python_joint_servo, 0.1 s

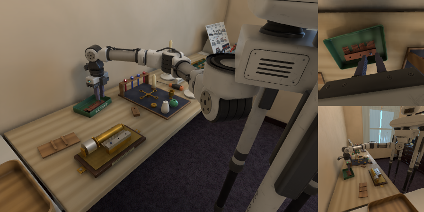R joints 58 87 -89 69 86 -89 18, 820 -256 854, 0 0 -100, -13 -99 0, 24. Torso joints 624. Base. Camera 277 458 1348, 25 -81 -54, -95 -32 5
arm.servo_j([1.019, 1.511, -1.558, 1.205, 1.509, -1.557, 0.311])
arm.gripper.move(0.024)
torso.move(0.624)
base.move(0.000, 0.000, 0.000)

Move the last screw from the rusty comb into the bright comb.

arm.servo_j([1.019, 1.507, -1.560, 1.206, 1.506, -1.553, 0.313])
